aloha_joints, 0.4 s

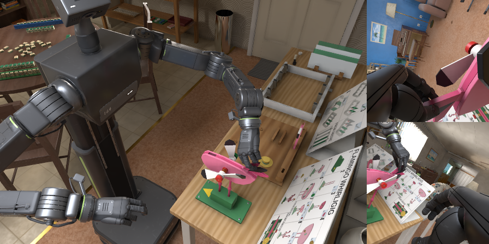R joints -46 69 42 132 94 -34 -6, 413 -280 309, 26 41 -88, 82 38 42, 36, tips 13 15 105, 20 64 106, 5 64 105, -8 34 55, -18 32 50. L joints 68 30 -63 87 77 -54 -51, 619 32 293, 51 -5 -86, 0 100 -6, 3, tips 13 -29 104, 21 -44 106, 5 -46 105, -8 -36 47, -18 -35 43. Torso joints 827. Base. Camera 733 -494 981, -41 59 -70, 84 53 -4
[1.195, 0.522, -1.108, 1.516, 1.338, -0.951, -0.883, 0.04, 0.013, -0.029, 0.104, 0.021, -0.044, 0.106, 0.005, -0.046, 0.105, -0.008, -0.036, 0.047, -0.018, -0.035, 0.043, -0.798, 1.204, 0.738, 2.307, 1.646, -0.597, -0.100, 0.45, 0.013, 0.015, 0.105, 0.020, 0.064, 0.106, 0.005, 0.064, 0.105, -0.008, 0.034, 0.055, -0.018, 0.032, 0.050, 0.827, 0.000, 0.000, 0.000]

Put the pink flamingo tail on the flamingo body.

[1.194, 0.521, -1.108, 1.516, 1.338, -0.950, -0.884, 0.08, 0.014, -0.027, 0.105, 0.021, -0.047, 0.106, 0.005, -0.048, 0.106, -0.008, -0.035, 0.047, -0.018, -0.034, 0.043, -0.797, 1.204, 0.738, 2.307, 1.646, -0.597, -0.100, 0.45, 0.013, 0.015, 0.105, 0.020, 0.064, 0.106, 0.005, 0.064, 0.105, -0.008, 0.034, 0.055, -0.018, 0.033, 0.050, 0.827, 0.000, 0.000, 0.000]
